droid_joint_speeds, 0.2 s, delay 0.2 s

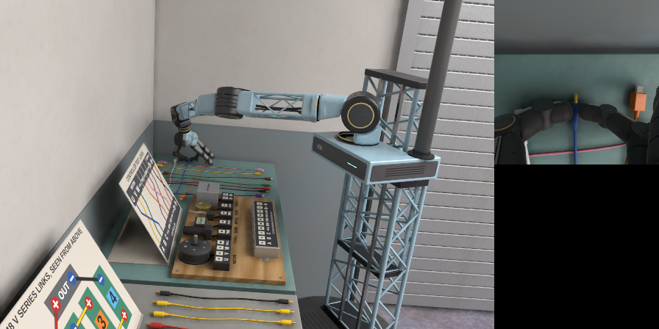R joints 37 93 -68 51 -119 -62 -53, 435 -819 827, -24 -19 -95, -88 46 13, 6, tips 0 -17 158, 30 113 167, 0 12 160, -30 113 167. Torso joints 630. Base. Camera 1125 1375 1612, -40 -86 -32, -92 39 8

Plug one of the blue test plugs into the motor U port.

[-0.02, -0.06, -0.01, 0.06, -0.01, -0.03, -0.03, 1.00, 0.000, 0.000, 0.000, 0.000, 0.000, 0.000, 0.000, 0.000, 0.000, 0.000, -0.012, 0.010, 0.000, 0.000, 0.000, 0.00]
